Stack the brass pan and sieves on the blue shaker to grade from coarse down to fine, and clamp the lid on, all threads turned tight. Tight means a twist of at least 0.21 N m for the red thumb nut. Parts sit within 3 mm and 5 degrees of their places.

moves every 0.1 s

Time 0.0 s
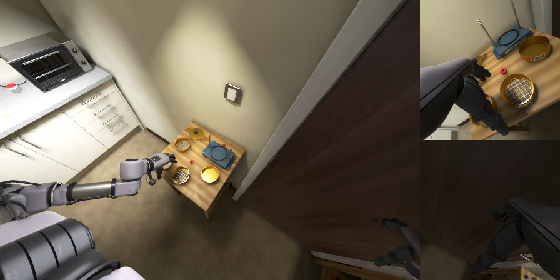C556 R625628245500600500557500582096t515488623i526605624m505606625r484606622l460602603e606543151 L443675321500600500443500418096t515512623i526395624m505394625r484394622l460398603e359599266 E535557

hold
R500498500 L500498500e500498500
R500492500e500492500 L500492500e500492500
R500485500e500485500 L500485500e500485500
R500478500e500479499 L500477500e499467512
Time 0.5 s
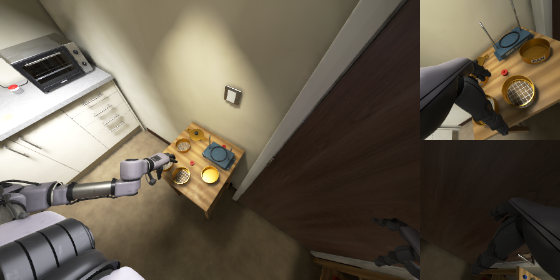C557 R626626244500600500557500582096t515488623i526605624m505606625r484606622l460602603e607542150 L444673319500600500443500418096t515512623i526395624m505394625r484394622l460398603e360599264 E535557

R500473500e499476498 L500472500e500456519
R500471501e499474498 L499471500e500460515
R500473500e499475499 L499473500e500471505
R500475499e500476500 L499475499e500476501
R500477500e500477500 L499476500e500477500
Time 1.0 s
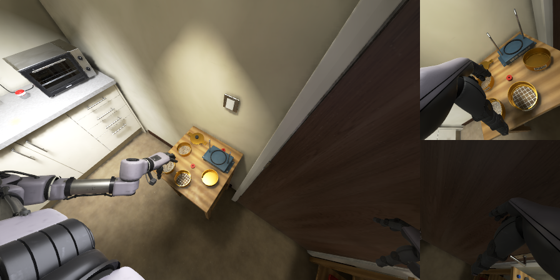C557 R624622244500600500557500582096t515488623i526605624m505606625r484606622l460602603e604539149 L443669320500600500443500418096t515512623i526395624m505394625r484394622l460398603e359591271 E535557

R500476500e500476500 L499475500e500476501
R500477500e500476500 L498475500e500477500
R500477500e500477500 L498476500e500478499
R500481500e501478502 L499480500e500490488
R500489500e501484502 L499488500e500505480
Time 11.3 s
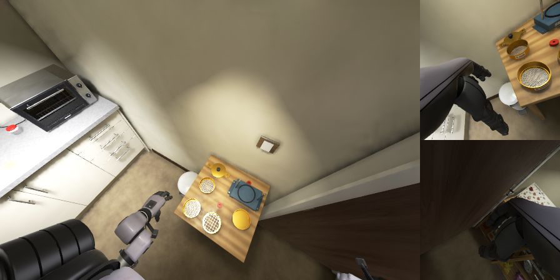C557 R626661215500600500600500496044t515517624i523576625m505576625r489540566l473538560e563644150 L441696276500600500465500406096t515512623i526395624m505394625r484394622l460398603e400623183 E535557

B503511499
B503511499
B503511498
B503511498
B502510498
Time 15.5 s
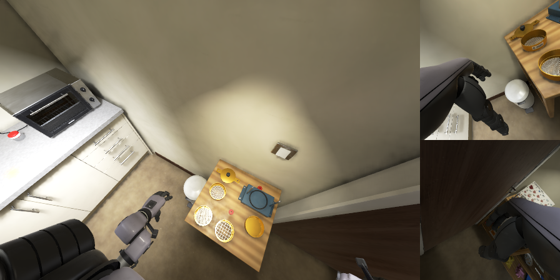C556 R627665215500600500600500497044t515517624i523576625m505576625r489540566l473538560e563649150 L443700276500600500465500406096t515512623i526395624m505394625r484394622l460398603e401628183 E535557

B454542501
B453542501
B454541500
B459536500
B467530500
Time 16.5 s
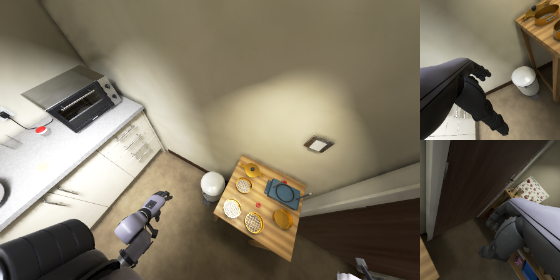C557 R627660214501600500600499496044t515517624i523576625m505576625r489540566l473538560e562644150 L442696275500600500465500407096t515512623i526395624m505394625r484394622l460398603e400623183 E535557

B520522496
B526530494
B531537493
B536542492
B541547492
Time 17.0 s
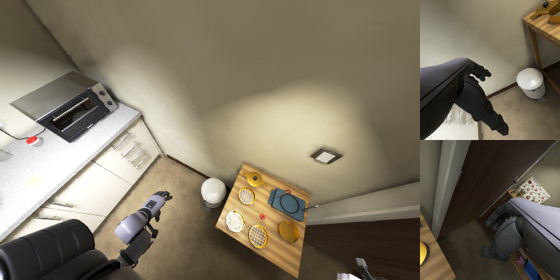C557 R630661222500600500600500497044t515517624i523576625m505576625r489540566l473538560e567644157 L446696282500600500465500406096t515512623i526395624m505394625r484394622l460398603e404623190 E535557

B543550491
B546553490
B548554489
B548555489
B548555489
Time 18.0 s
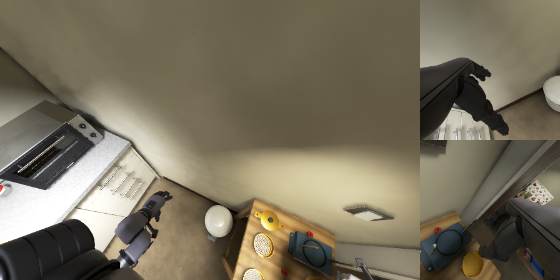C556 R625661217500600500600500496044t515517624i523576625m505576625r489540566l473538560e562644152 L441695278500600501465500406096t515512623i526395624m505394625r484394622l460398603e399623185 E535557

B524527495
B518520496
B511512497
B504505499
hold
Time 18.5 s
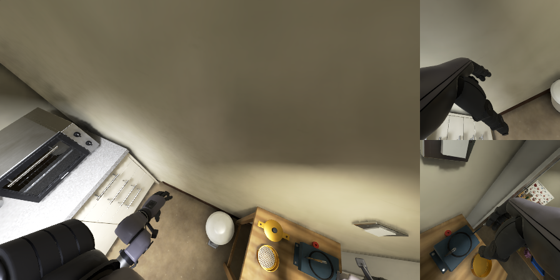C557 R627662215500600500600500496044t515517624i523576625m505576625r489540566l473538560e563646150 L442697276500600500465500406096t515512623i526395624m505394625r484394622l460398603e401624183 E535557

hold
hold
hold
hold
E498500
E486501
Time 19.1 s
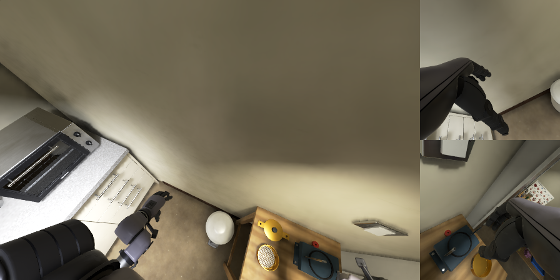C557 R627662215500600500600500497044t515517624i523576625m505576625r489540566l473538560e564646150 L442697276500600500465500406096t515512623i526395624m505394625r484394622l460398603e401624183 E534557

E463502
E433504
E403507
E375509
E353510
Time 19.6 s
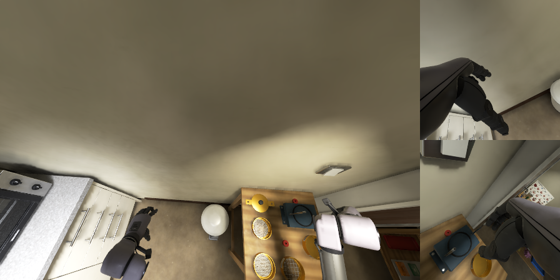C558 R621659257500600500595500530044t515517624i523576625m505576625r489540566l473538560e583643174 L427694252500600500499500400096t515512623i526395624m505394625r484394622l460398603e418621151 E510558

E337511
E328511
E328511
E335511
E348510
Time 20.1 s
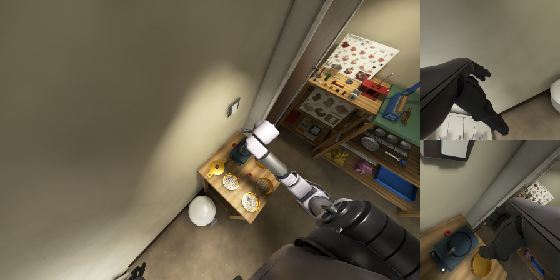C561 R559661345500600500538500592044t515517624i523576625m505576625r489540566l473538560e597645263 L438696193500600500576500435096t515512623i526395624m505394625r484394622l460398603e510623122 E460562

E368509
E395507
E427505
hold
hold
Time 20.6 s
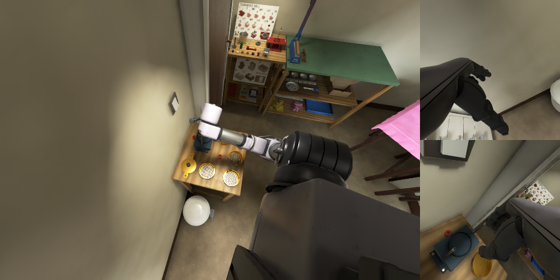C564 R495661360500600500485500599044t515517624i523576625m505576625r489540566l473538560e570644309 L469696167500600500599500483096t515512623i526395624m505394625r484394622l460398603e568623143 E434563

hold
hold
hold
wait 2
R495508502
R490517504
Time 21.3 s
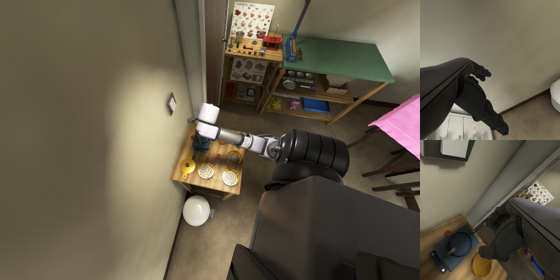C564 R492662360500600500483500599044t515517624i523576625m505576625r489540566l473538560e568645310 L471696166500600500599500485096t515512623i526395624m505394625r484394622l460398603e570623145 E433563

R483528506500501499500
R478535508501501499500
R473544509502501498500
R472548510502501497500
R473550510503501496500
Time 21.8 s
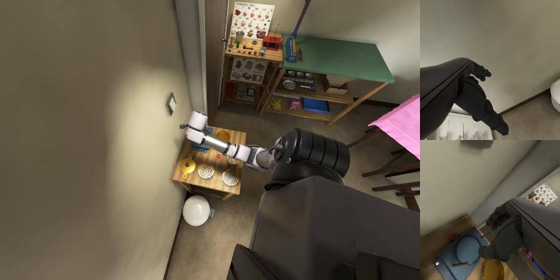C564 R480681364503600501484499599044t515517624i523576625m505576625r489540566l473538560e552651299 L471696166500600500599500485096t515512623i526395624m505394625r484394622l460398603e570623145 E433563

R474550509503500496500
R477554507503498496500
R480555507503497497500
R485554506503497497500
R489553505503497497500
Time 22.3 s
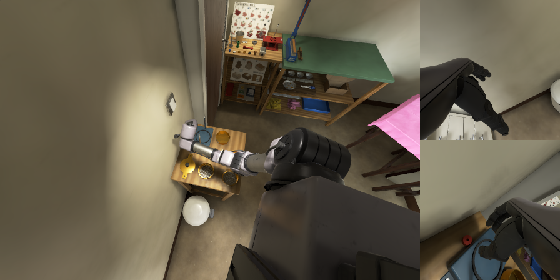C564 R470708368511599505481497598044t515517624i523576625m505576625r489540566l473538560e536651295 L471696166500600500599500485096t515512623i526395624m505394625r484394622l460398603e570623145 E433563

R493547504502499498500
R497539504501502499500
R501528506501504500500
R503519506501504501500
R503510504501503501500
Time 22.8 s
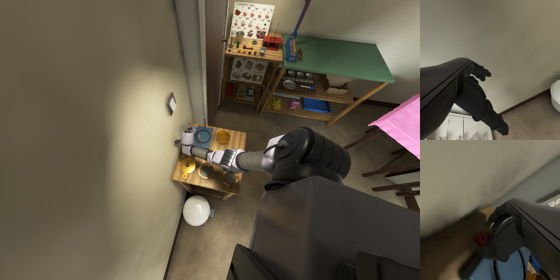C564 R468726370513599507484495599044t515517624i523576625m505576625r489540566l473538560e526648297 L471696166500600500599500485096t515512623i526395624m505394625r484394622l460398603e570623145 E433563

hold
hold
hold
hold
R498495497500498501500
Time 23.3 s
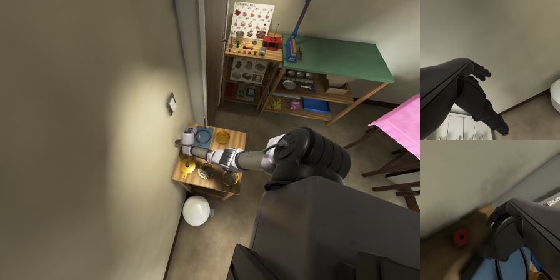C564 R468727371513599507485495599044t515517624i523576625m505576625r489540566l473538560e525647297 L471696166500600500599500485096t515512623i526395624m505394625r484394622l460398603e570623145 E433563

R495490493500497502500
R491489489501496505500
R489492488501496507500
R488500488501496508500
R488508488501497508500
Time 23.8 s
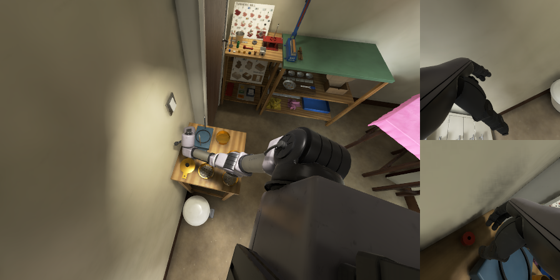C564 R464723366503600509480492598044t515517624i523576625m505576625r489540566l473538560e530650293 L471696166500600500599500485096t515512623i526395624m505394625r484394622l460398603e570623145 E433563

R489512490501498505500
R492510494501498503500
R495505498
R499502499
hold
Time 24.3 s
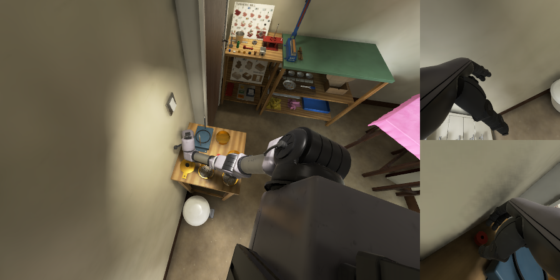C564 R460727363498599511477489597044t515517624i523576625m505576625r489540566l473538560e528650292 L471696166500600500599500485096t515512623i526395624m505394625r484394622l460398603e570623145 E433563

hold
R500508500t500502500i500499500m500499500
R500514500t500505500i500495500m500496500
R500513500
R500508500t500504500i500495500m500496500
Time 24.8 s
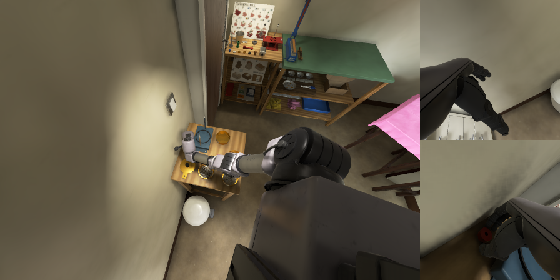C564 R460732363498599510477489597036t515521624i523572625m505573625r489540566l473538560e526649293 L471696166500600500599500485096t515512623i526395624m505394625r484394622l460398603e570623145 E433563

R500504500t500504500i500496500m500496500
Ri500496500m500496500
Rt500503500i500496500m500496500
Rt500504500i500496500m500496500
Ri500495500m500496500
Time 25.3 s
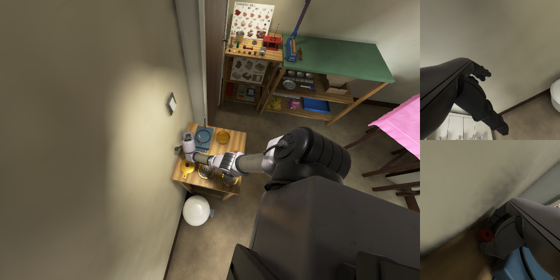C564 R460732363498599510477489597027t515525624i522567625m505567625r489540566l473538560e525649293 L471696166500600500599500485096t515512623i526395624m505394625r484394622l460398603e570623145 E433563

Rt500499500i500501500m500496500
Ri500501500m500496500
Rm500496501
Rm500496500
Rm500495500
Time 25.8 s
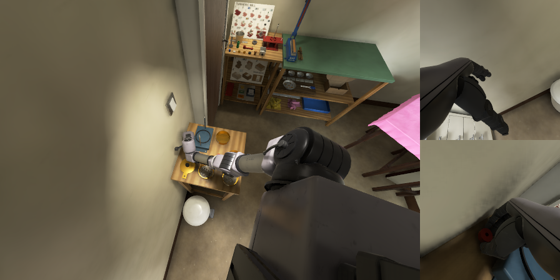C564 R460732363498599510477489597026t515524624i522568626m505561626r489540566l473538560e525649293 L471696166500600500599500485096t515512623i526395624m505394625r484394622l460398603e570623145 E433563

Rm500494500
Rm500495500
Rt500501500i500499500m500499500
Rt501513497i499493498m500496497r500500499l500500499
Rt502521494i499489497m500492495r500500497l500500497
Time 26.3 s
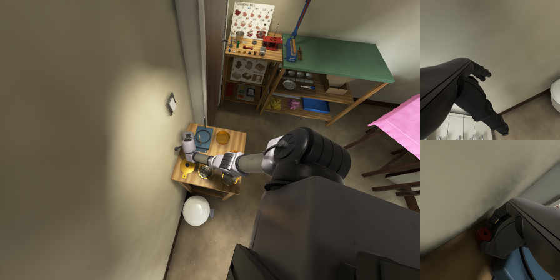C564 R460733363498599510477489597018t515527624i522566625m505555624r489540566l473538559e525649293 L471696166500600500599500485096t515512623i526395624m505394625r484394622l460398603e570623145 E433563

Rt502519495m500492496
Rt502518495i499488497r500500497
Rt502512497i499490497m500497499l500500499
Rt501503499i500496499m500501500r500500501l500500501
Rt501498500i500499500m500503501
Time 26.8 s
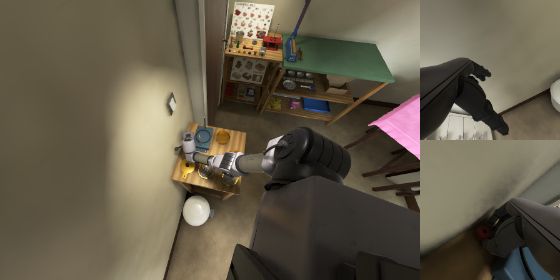C564 R460732363498599510477489597011t514532623i522567625m505549621r489540563l473537557e525649293 L471696166500600500599500485096t515512623i526395624m505394625r484394622l460398603e570623145 E433563

Rt501498500i500500499m500504501
Rt500498500i500500499m500504501
Ri500501500
Rt500497500i500503500m500504500
Rt500492500i501507500m500510501r500500501
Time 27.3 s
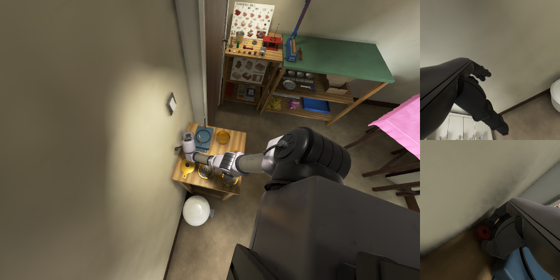C564 R460732363498599510477489597018t515528623i522569625m505555622r489540564l473538558e525649293 L471696166500600500599500485096t515512623i526395624m505394625r484394622l460398603e570623145 E433563

Rt500487501i501509500m500518502l500500501
Rm500519502r500500501
Rt500494501i500503500m500513502r500500501l500500501
Rm500507501l500500501
Rr500500501
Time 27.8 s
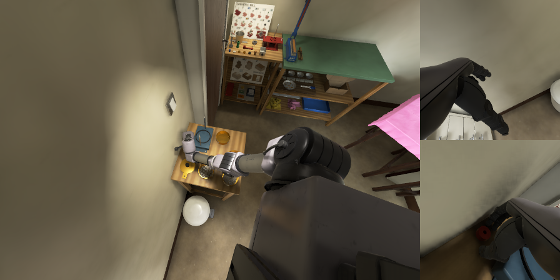C564 R460732363498599510477489597044t514517624i523577625m505576625r489540566l473537559e525649293 L471696166500600500599500485096t515512623i526395624m505394625r484394622l460398603e570623145 E433563

hold
Rt501500500
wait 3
R500500500499501500500
R499500500498502502500t501500501
R499500500498503504500
R499500500497504506500
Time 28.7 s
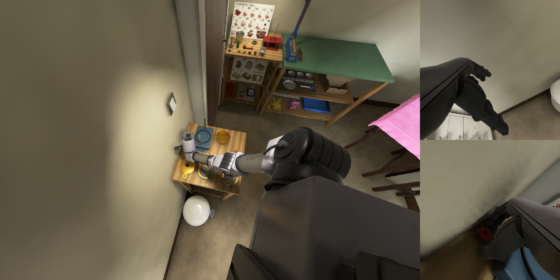C564 R460732363495600508480491598044t516517625i523577625m505576625r489540566l473538560e526649293 L471696166500600500599500485096t515512623i526395624m505394625r484394622l460398603e570623145 E433563

R498500499496504507500
R497500499496504507500t499500499
R496499499497503505500
R497499500498502503500
hold
